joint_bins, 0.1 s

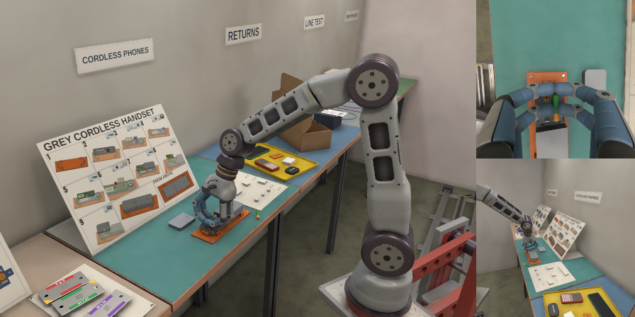R joints 51 8 120 23 39 -6, 669 -339 836, 35 -5 -94, 44 -87 21, 0, tips 18 -7 130, 18 6 129, -18 10 131, -18 -11 130. Torso joints 178. Base. Camera 1078 524 1467, -46 -79 -41, -87 50 2

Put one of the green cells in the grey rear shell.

128 128 128 128 128 128 0 128 127 128 128 129 128 128 129 129 128 127 128 128 128 128 128
